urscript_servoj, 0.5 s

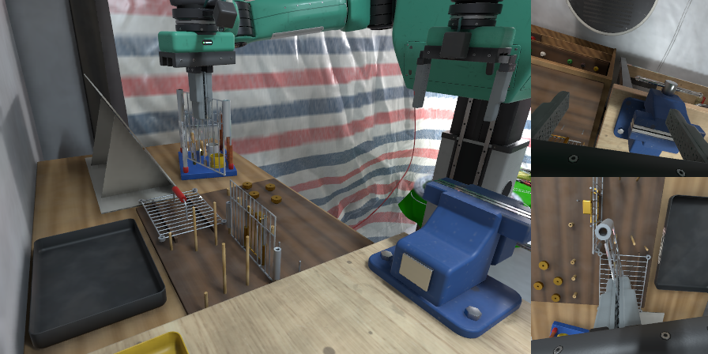R joints 79 28 -72 84 -101 101 -45, 662 -140 267, -1 0 -100, 99 15 -1, 2. L joints 86 34 -81 142 -87 97 -72, 323 101 283, 0 0 -100, 0 100 0, 110. Torso joints 750. Base. Camera 911 373 387, -55 -74 -39, -81 59 2
servoj([1.3865, 0.4902, -1.2653, 1.4715, -1.7552, 1.7694, -0.7798]) # right
rq_move(251) # right
servoj([1.4968, 0.5900, -1.4157, 2.4766, -1.5209, 1.6919, -1.2569]) # left
rq_move(0) # left
set_torso([0.750])
set_base([0.000, 0.000, 0.0000])

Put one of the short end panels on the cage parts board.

servoj([1.3693, 0.2935, -1.2997, 1.2432, -1.8263, 1.6984, -0.5706]) # right
rq_move(255) # right
servoj([1.4973, 0.5880, -1.4155, 2.4769, -1.5203, 1.6918, -1.2545]) # left
set_base([0.000, 0.000, -0.0002])
